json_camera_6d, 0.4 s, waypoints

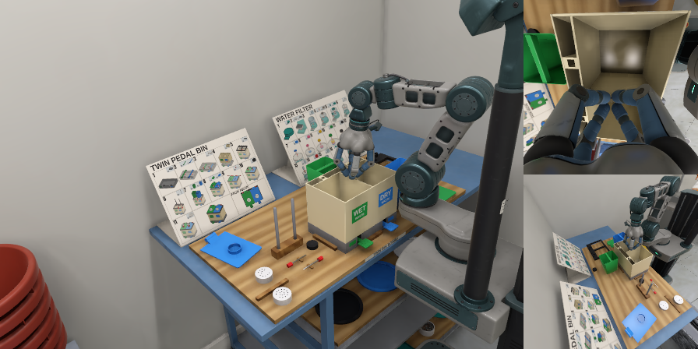R 287 -7 1430, -2 85 52, -10 52 -85, 11, tips 0 -14 155, 16 0 156, 0 16 156, -15 0 156. Base. Camera 926, -10 -87 -48
{"arm": {"position": [0.287, -0.007, 1.430], "rotation": [0.994, 0.073, -0.078, -0.105, 0.519, -0.848], "gripper": 0.011, "thumb": [0.000, -0.014, 0.155], "index": [0.016, 0.000, 0.156], "middle": [0.000, 0.016, 0.156], "ring": [-0.015, 0.000, 0.156]}, "base": [0.000, 0.000, 0.000]}

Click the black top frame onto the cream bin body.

{"arm": {"position": [0.310, -0.057, 1.466], "rotation": [0.937, 0.177, -0.300, -0.349, 0.481, -0.804], "gripper": 0.040, "thumb": [0.000, -0.030, 0.157], "index": [0.030, 0.000, 0.157], "middle": [0.000, 0.030, 0.157], "ring": [-0.030, 0.000, 0.157]}, "base": [0.000, 0.000, 0.000]}
